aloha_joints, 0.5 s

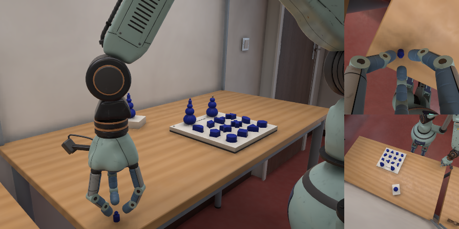R joints -48 33 112 -11 30 145, 286 346 36, 0 0 -100, 5 -100 0, 24, tips 0 -19 147, 18 10 147, -18 10 147. Torso joints 276. Base. Camera -130 612 365, 67 -68 -29, -71 -70 0
[-0.838, 0.583, 1.955, -0.199, 0.520, 2.530, 0.17, 0.000, -0.019, 0.147, 0.018, 0.010, 0.147, -0.018, 0.010, 0.147, 0.276, 0.000, 0.000, 0.000]

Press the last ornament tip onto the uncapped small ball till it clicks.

[-0.837, 0.629, 1.951, -0.215, 0.479, 2.547, 0.00, 0.000, -0.007, 0.147, 0.009, 0.006, 0.147, -0.008, 0.005, 0.147, 0.276, 0.000, 0.000, 0.000]
